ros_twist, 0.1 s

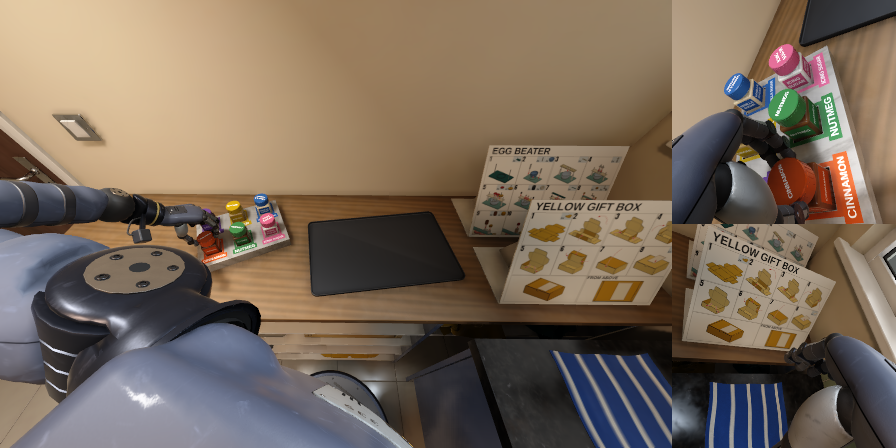R 378 -381 370, 0 0 -100, 100 0 0, 96, tips 15 -12 123, 21 106 124, 4 106 125, -13 107 122, -28 104 102. L 227 583 99, 0 0 -100, -97 26 0, 37, tips 15 -20 124, 25 -72 125, 6 -72 125, -10 -42 56, -22 -41 51. Base. Head 34 50. Camera 113 42 635, 53 35 -77, 55 -83 0

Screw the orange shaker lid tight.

right_twist: {linear: {x: 0.000, y: 0.000, z: 0.000}, angular: {x: 0.00, y: 0.00, z: 0.00}}
right_gripper: {position: 0.096}
right_thumb: {thumb_x: 0.000, thumb_y: 0.000, thumb_z: 0.000}
right_index: {index_x: 0.000, index_y: 0.000, index_z: 0.000}
right_middle: {middle_x: 0.000, middle_y: 0.000, middle_z: 0.000}
right_ring: {ring_x: 0.000, ring_y: 0.000, ring_z: 0.000}
right_little: {little_x: 0.000, little_y: 0.000, little_z: 0.000}
left_twist: {linear: {x: -0.001, y: -0.004, z: -0.001}, angular: {x: -0.01, y: -0.01, z: -0.82}}
left_gripper: {position: 0.023}
left_thumb: {thumb_x: 0.000, thumb_y: 0.000, thumb_z: 0.000}
left_index: {index_x: 0.000, index_y: 0.000, index_z: 0.000}
left_middle: {middle_x: 0.000, middle_y: 0.000, middle_z: 0.000}
left_ring: {ring_x: 0.000, ring_y: 0.000, ring_z: 0.000}
left_little: {little_x: 0.000, little_y: 0.000, little_z: 0.000}
cmd_vel: {linear: {x: 0.000, y: 0.000}, angular: {z: 0.00}}
head: {pan: 0.00, tilt: 0.00}
